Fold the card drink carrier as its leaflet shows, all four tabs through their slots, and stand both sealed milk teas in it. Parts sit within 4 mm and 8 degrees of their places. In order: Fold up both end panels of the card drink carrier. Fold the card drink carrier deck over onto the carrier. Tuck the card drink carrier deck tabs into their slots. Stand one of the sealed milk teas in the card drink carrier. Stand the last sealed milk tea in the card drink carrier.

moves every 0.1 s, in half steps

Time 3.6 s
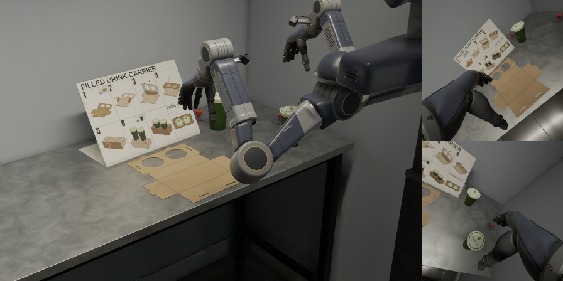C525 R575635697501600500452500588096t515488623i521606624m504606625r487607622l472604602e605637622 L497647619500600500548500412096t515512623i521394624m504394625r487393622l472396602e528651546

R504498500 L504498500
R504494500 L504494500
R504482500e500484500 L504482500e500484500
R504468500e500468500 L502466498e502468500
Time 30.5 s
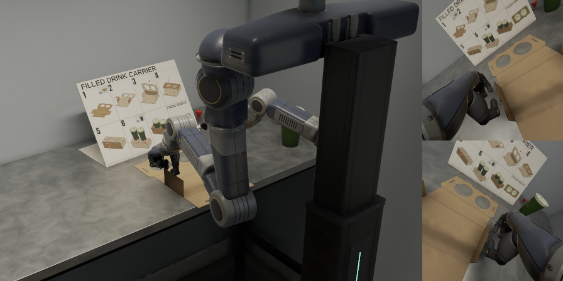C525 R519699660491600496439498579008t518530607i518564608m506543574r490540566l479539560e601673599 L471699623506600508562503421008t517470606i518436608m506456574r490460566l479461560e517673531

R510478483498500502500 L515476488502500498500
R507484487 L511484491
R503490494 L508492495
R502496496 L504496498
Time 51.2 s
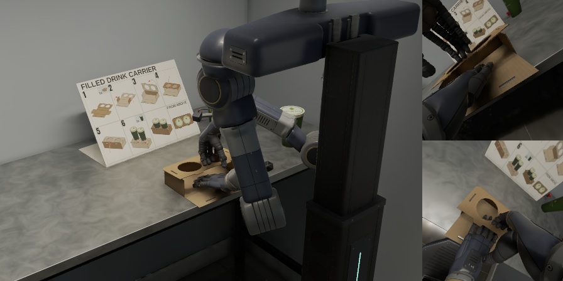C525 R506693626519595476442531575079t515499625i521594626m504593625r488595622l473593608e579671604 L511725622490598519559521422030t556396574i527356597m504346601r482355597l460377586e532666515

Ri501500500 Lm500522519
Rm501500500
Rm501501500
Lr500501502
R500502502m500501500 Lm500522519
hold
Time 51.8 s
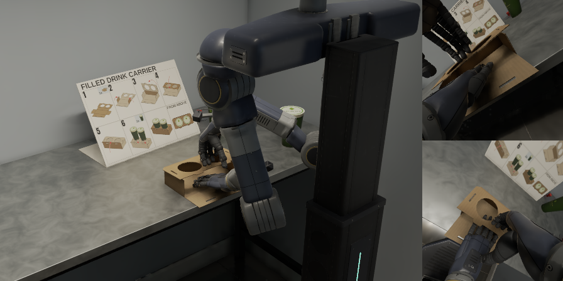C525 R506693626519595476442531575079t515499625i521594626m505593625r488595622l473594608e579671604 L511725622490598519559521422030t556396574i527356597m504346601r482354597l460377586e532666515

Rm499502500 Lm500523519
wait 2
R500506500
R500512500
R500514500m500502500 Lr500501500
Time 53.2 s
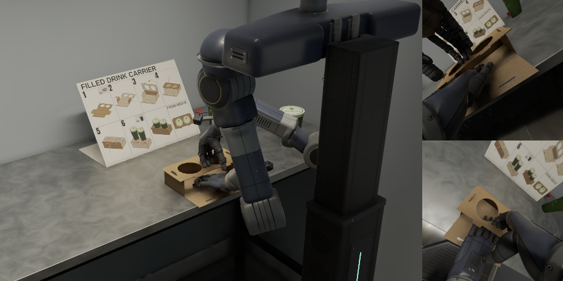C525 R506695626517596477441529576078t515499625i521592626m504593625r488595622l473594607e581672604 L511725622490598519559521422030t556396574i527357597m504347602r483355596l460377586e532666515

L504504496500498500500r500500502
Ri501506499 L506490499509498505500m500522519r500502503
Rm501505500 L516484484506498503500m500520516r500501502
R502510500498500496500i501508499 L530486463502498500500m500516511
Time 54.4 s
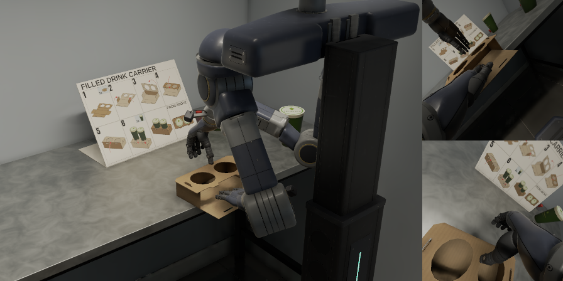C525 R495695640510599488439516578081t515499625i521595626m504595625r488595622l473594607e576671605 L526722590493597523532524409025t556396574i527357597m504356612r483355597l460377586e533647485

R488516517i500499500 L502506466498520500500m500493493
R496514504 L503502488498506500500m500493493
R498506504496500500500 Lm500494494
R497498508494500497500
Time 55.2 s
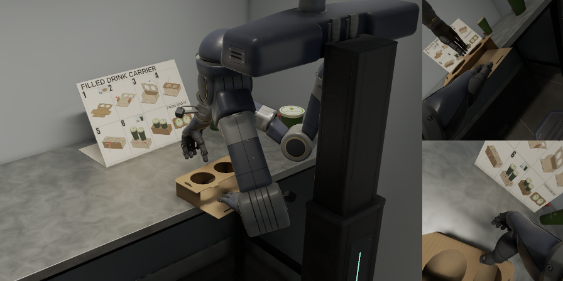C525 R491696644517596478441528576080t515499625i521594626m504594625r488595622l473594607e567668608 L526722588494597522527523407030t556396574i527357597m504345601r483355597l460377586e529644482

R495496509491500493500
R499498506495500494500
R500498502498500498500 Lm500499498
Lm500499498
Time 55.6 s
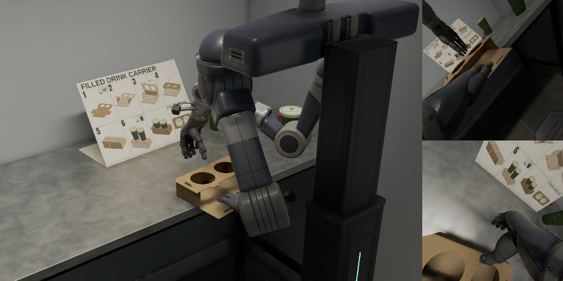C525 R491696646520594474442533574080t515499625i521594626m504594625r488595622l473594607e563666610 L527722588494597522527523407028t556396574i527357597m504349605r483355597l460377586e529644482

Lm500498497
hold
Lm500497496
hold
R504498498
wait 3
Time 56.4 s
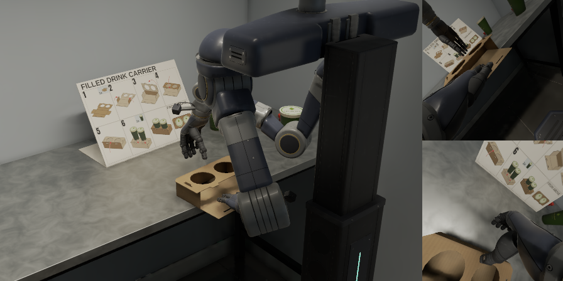C525 R491695645520595474442533574080t515499625i521594626m504594625r488595622l473594607e563666610 L527722588494597522527523407028t556396574i527357597m504349606r483355597l460377586e529644482

R519478472504488504500
R538460444509480507500
R551470428507486505500
R556488424502494502500
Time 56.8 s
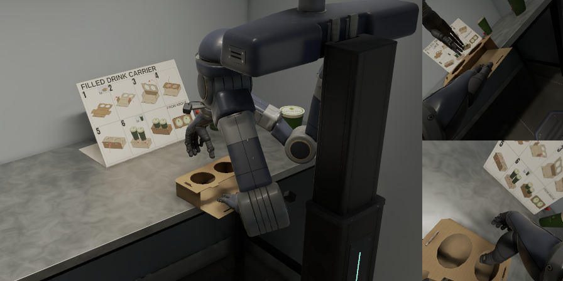C525 R497690636519596480434527570080t515499625i521594626m504594625r488595622l473594607e571669607 L526722588494597522527523407028t556396574i527357597m504349606r483355597l460377586e529644482

R558498424
R559500426
R559498426
R559498426
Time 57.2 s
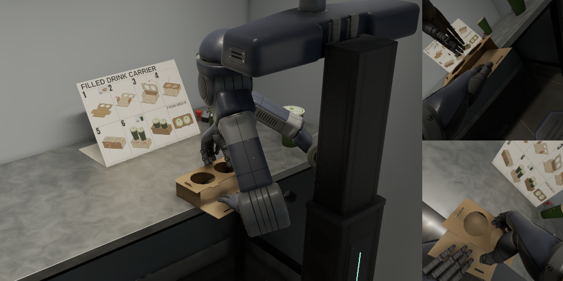C525 R510690619519596481433527570080t515499625i521594626m504594625r488595622l473594607e585672603 L527722587494597522527523407028t556396574i527357597m504349606r483355597l460377586e529644482

R559498426
R557500428
R548506439
R538514456
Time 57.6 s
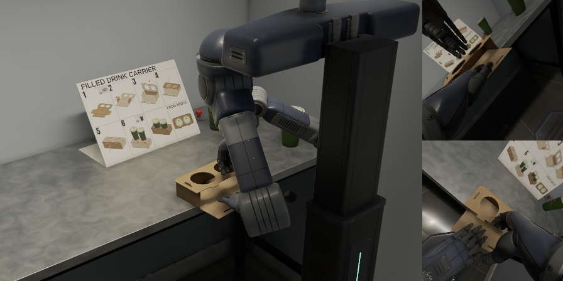C525 R522690604519596481433527570080t515499625i521594626m504594625r488595622l473594607e597673603 L527722587494597522527523407028t556396574i527357597m504349606r483355597l460377586e529644482

R522528476
R507538491
R496536502
R491528511
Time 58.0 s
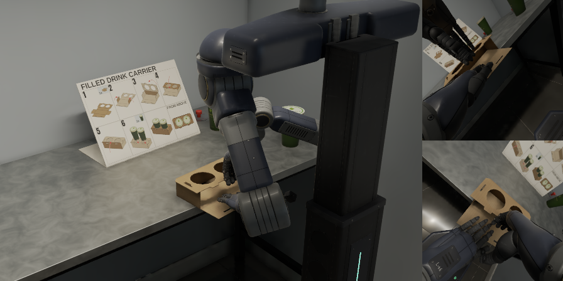C525 R525697602519596481433527569080t515499625i521594626m504594625r488595622l473594607e603672604 L527722587494597522527523407028t556396574i527357597m504349606r483355597l460377586e529644482

R484514520
R475504529500502500500
R466500540500506500500
R463500548500506500500
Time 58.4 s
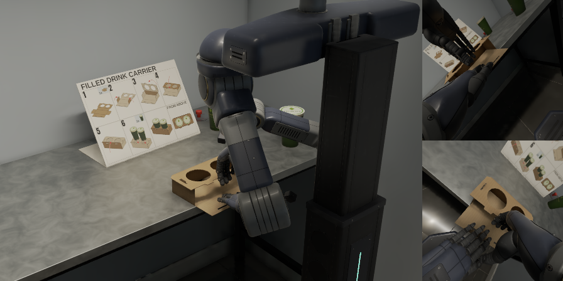C525 R519699608519596480435528571080t515499625i521594626m504594625r488595622l473594607e599673603 L527722587494597522527523407028t556396574i527357597m504349606r483355597l460377586e529644482

R463500548500506500500
R467498546500506502500
R473498535500504502500
R480498524
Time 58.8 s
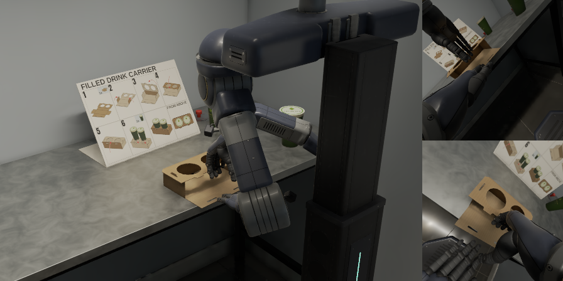C525 R512699617518596479438528573080t515499625i521594626m504594625r488595622l473594607e591673603 L527722587494597522527523407028t556396574i527357597m504349606r483355597l460377586e529644482

R489500513500502500500
R497496506
R500478502
R498460504502500502500
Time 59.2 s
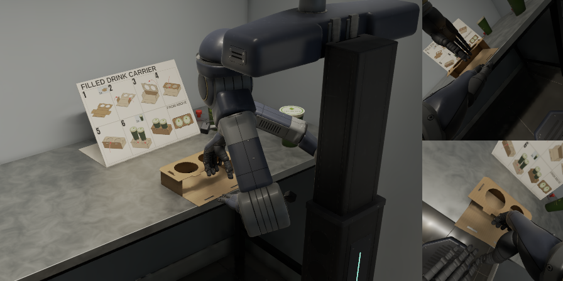C525 R510697619518596479438528574080t515499625i521594626m504594625r488595622l473594607e588673603 L527722587494597522527523407028t556396574i527357597m504349606r483355597l460377586e529644482

R477464533504500504500e459496496
R452478563507500505500
R442494578509500507500
R444506580511500509500
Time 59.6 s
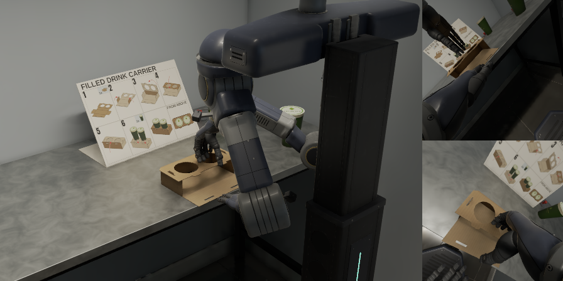C525 R501692631514597483437522575080t515499625i521594626m504594625r488595622l473594607e578671604 L527722587494597522527523407028t556396574i527357597m504349606r483355597l460377586e529644482

R456510563511500509500
R470508543509500507500
R485504526507500505500
R495502513
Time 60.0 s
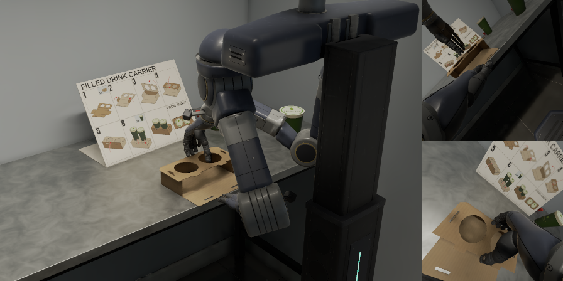C525 R493694642510599489436515576080t515499625i521594626m504594625r488595622l473594607e573670605 L527722588494597522527523407028t556396574i527357597m504349606r483355597l460377586e529644482

hold
R500500500
hold
hold
R494506501500496502500 L507496509500492500500
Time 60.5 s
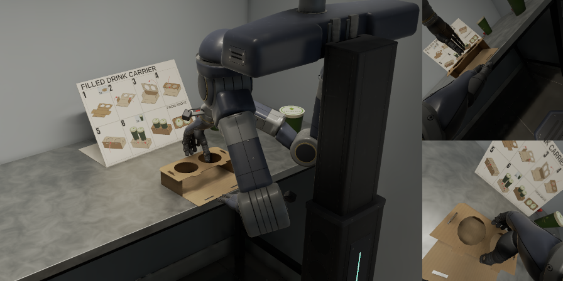C525 R492694642509599489436514576080t515499625i521594626m504594625r488595622l473594607e573670605 L527722588494597522527523407028t556396574i527357597m504349606r483355597l460377586e529644482

R488512503500494502500 L512494517500486500500
R492514505 L504494518
R498514502500498500500 L495496515e509506509
R498508502498500496500 L495498509
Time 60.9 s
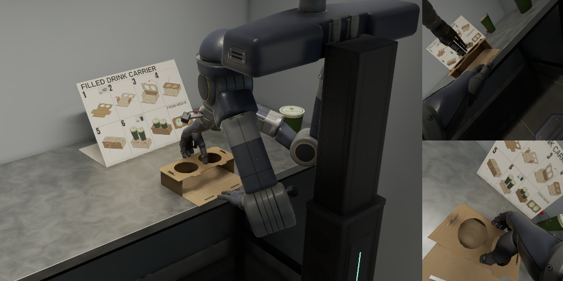C525 R490696643509599490434513574079t515499625i521594626m504593625r488595622l473594607e573670606 L527721591492597522533523408028t556396574i527357597m504349606r483355597l460377586e533646484

R496504504493500493500
R493502509487500489500m501503501
R489502513485500488500m501504501
R489502513485500488500m501505501
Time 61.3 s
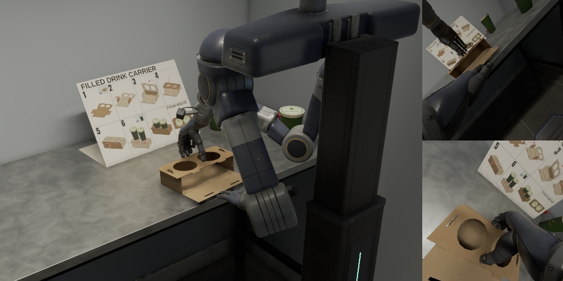C525 R489695645515598483435522573078t515499625i521594626m504591625r488595622l473594607e566667608 L527721591492597522533523408028t556396574i527357597m504349606r483355597l460377586e533646485

R493502509485500488500
R496504504489498489500m501506501
R498504502491498493500
hold
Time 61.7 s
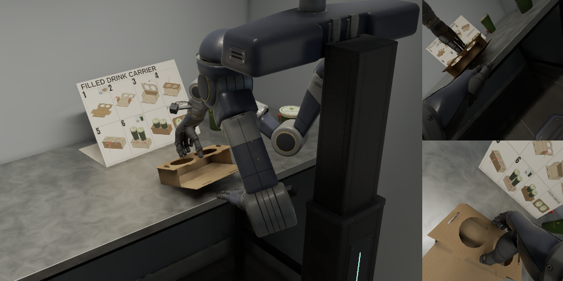C525 R487695647521595477437531571081t515499625i521594626m504596625r488595622l473594607e560664610 L527721591492597522533523408028t556396574i527357597m504349606r483355597l460377586e533646485

hold
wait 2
Rm501501501
L498500500
hold
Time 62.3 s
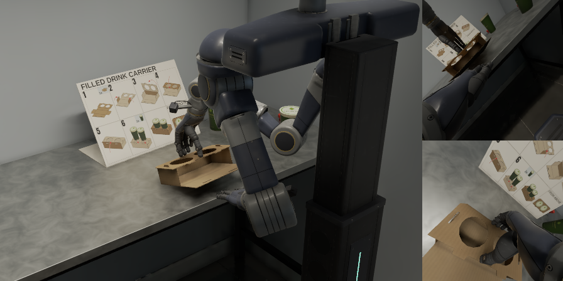C525 R487694647521595477437531571081t515499625i521594626m504596625r488595622l473594607e560664611 L526721591492597522533523408028t556396574i527357597m504349606r483355597l460377586e533646485

Rm501500501 L500500500
hold
hold
L488506515504498502500
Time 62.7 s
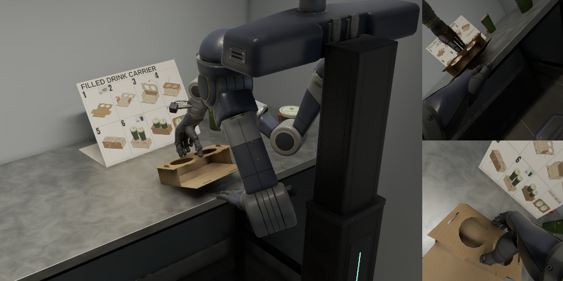C525 R487694647521595477437531571080t515499625i521594626m504595625r488595622l473594607e560664611 L526722592492597522533524408028t556396574i527357597m504349606r483355597l460377586e533646485

L473512535506498503500
L464510544
R504508496498500498500 L464504542
R509510489504500502500 L477500527
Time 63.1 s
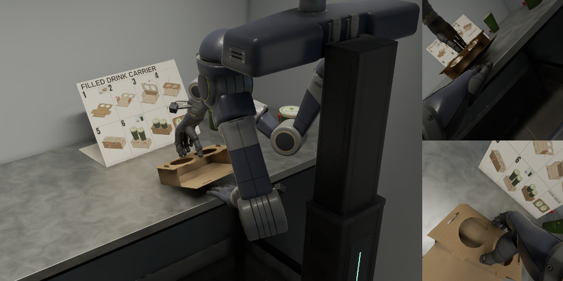C525 R487695647520595477437530571080t515499625i521594626m504595625r488595622l473594607e560664610 L519723601491597524533526409028t556396574i527357597m504349606r483355597l460377586e530653490

R514508482509500507500m500500501 L493500509
R514502484505500506500
R507496493500500502500
R493502507500500500500
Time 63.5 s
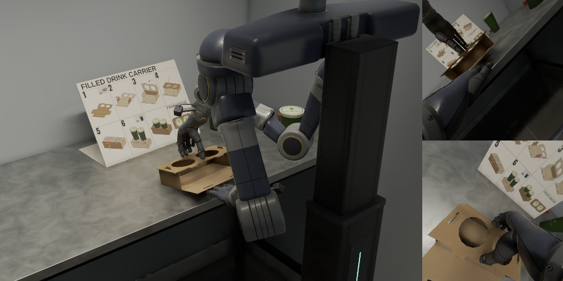C525 R488695646516597482436525572080t515499625i521594626m504595626r488595622l473594607e564667608 L518724601491597524533526409028t556396574i527357597m504349606r483355598l460377586e529654491

R484510518
R491520513m500500499
R502530500498500500500
R511530489
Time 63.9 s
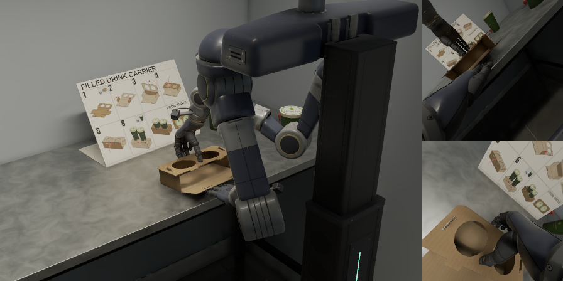C525 R486699647517597481436526572083t515496624i521594626m504594625r488595622l473594607e563666609 L518724601491597524533526409028t556396574i527357597m504349606r483356599l460377586e529654491

R515526486500500500500
R511518491t500504500 L504494500
Rt500504500 L506490499504500502500
Rt500505500 L507484505506500503500r499498497
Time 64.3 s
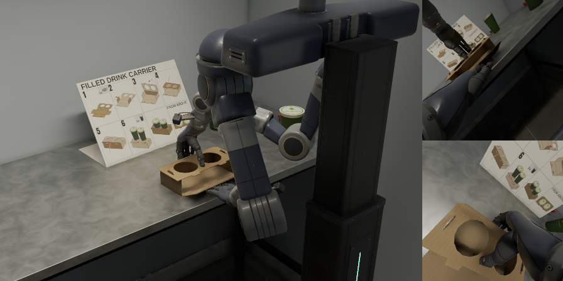C525 R488702646517597480436526572083t515496624i521594626m504595625r488595622l473594607e565667609 L519723601491596525533527410028t556396574i527357597m504349606r483357600l460377586e530654491

Rt500506501 L504478516508500503500
L500476524510500503500
Rt501505501 L499480528513500505500r500496496
Rt502505501 L495484531513500505500r501496495
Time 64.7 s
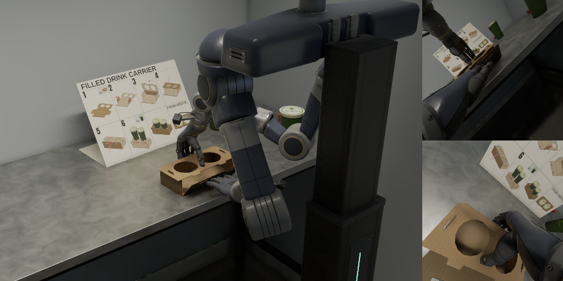C525 R488702646517597480436526572082t514498624i521595625m504595625r488595622l473594607e565667609 L519719607488594533533535412028t556396574i527357597m504350606r481357600l460377586e532654492

Rm500499500 L493488529511500505500r501495494
Ri499499500 L491494525508502503500
L488498521506502503500r500495494
Rt503505501 L488498517r500497496
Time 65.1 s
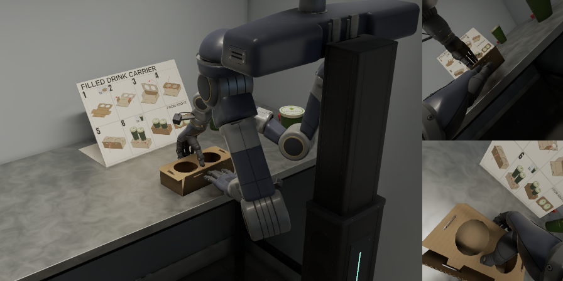C525 R488702646517597480436526572082t514498624i521595625m504595625r488595622l473594607e565667609 L516717612486592538531540414028t556396574i527357597m504350606r482356597l460377586e532656496

L488496515502500502500
Rt503506501 L489496513r501497496
Rm499498500 L491500511r500496496
Rt503505501 L495500507500500500500
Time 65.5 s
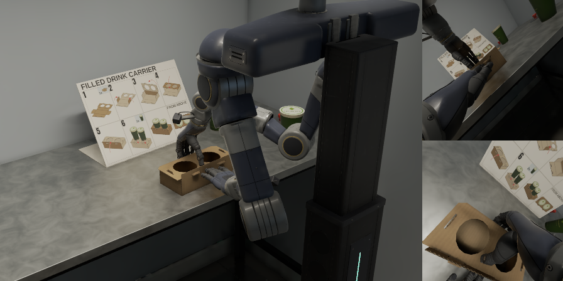C525 R488702647517597480436526572081t514501624i521596625m504597625r487596621l473594607e565667609 L514717615486591539531541415028t556396574i527357597m505350606r483355598l460377586e531658498

Ri500497500m500496500 L498500502r500497496
Rt504503501i500496500 L507500491m500496495
Rm500495500 L516500480m499496494
Ri501496501m500496500r500499500 L518502480r499498498
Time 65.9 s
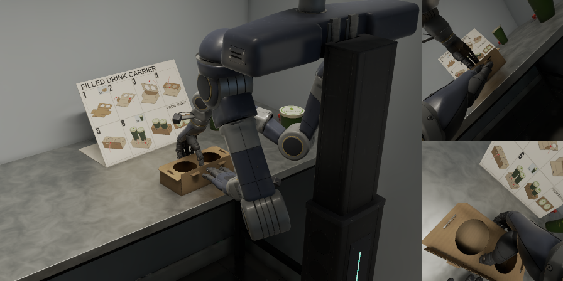C525 R488702646517596480436526572081t515499625i521594625m504594625r487595622l473594607e565667609 L516717613486591539531541415029t556396574i527357597m504349605r483353594l460377586e532657496

L511502487m500499499r500501503
Lr500503504
Lm500499498
L502500498m500499498
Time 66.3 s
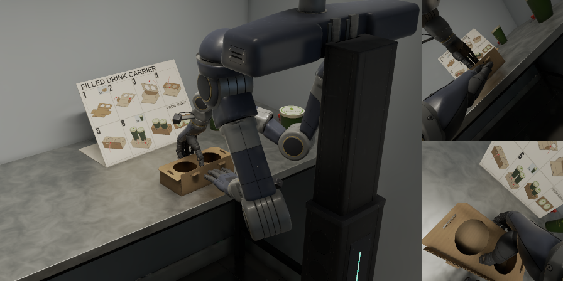C525 R488702646517597480436526572081t516498625i521594625m504594625r487595621l473594607e565667609 L516717612486591539531541414028t556396574i527357597m504349605r483355598l460377586e532656495

Rt502506500
Rt501506500 Lm500499499
Lm500499499
R502486500502500502500t501498501i500508500m500508500r500508500l500507497 L498482496498498500500m500499498
R503456506504502504500t501494500i500509499m501514500r500512500l499510495 L489452493494496499500m500498497e493494487
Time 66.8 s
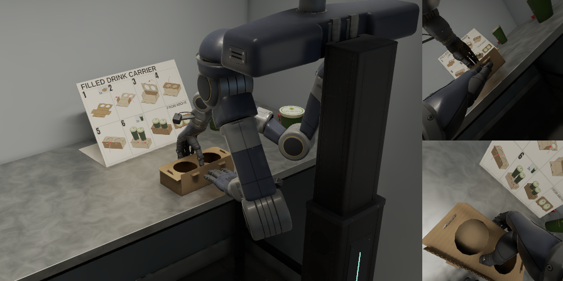C525 R488701646517597480436526572082t516499624i521596626m504595625r487597622l473596607e565667609 L516716611486591538532540414028t556396574i527357597m504350606r483355597l460377586e533656495

R503430512507502505500t500490499i499508499m500513500 L483430490489494495500m500497496
R518422518513502511500t499492499i500505499m500506500 L470420497487492495500
R537420528520502516500m500501500 L453418509487490495500
R545434550520500516500m500499500 L440428526489488495500
